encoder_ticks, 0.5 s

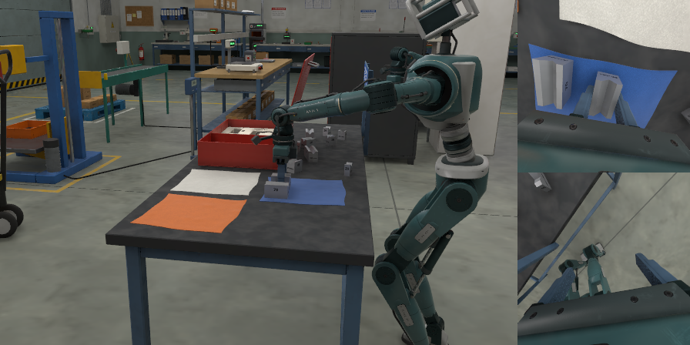R joints 125 96 -102 143 -73 106 -111, 240 -333 180, -1 0 -100, -33 -94 0, 110. L joints 97 76 -112 83 94 -75 20, 435 515 29, 0 0 -100, 25 -97 1, 36. Torso joints 385. Base. Camera -131 1938 503, 40 -87 -28, -91 -42 1
3469,3142,886,3674,1216,3259,787,110,3151,2911,772,2988,3118,1197,2278,36,385,0,0,2048

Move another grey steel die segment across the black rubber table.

3469,3142,886,3674,1215,3259,787,110,3142,2908,772,2987,3117,1209,2280,0,385,0,0,2048
